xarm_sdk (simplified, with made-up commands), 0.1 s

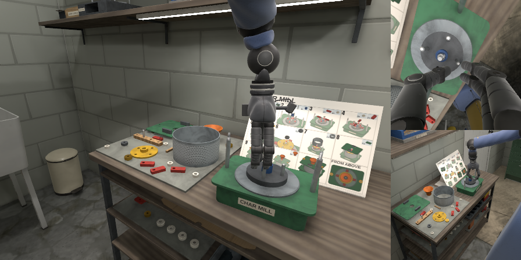R 836 -468 151, -3 -11 -99, -77 -63 10, 20, tips 0 -22 176, 15 21 178, -15 20 178. Base. Camera 351 -758 433, 61 71 -35, 76 -65 1
arm.set_servo_cartesian([836.3, -468.1, 150.6, 174.3, -3.7, -50.3])
arm.set_gripper_position(110)
arm.move_thumb(0.0, -21.8, 176.4)
arm.move_index(15.2, 20.6, 178.0)
arm.move_middle(-15.2, 20.3, 178.2)
base.move(0.0, 0.0, 0.0)

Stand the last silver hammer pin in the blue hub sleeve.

arm.set_servo_cartesian([835.1, -446.6, 176.6, 174.2, -3.7, -50.3])
arm.set_gripper_position(111)
arm.move_thumb(0.0, -22.0, 176.3)
arm.move_index(15.2, 20.3, 177.8)
arm.move_middle(-15.2, 20.7, 178.3)
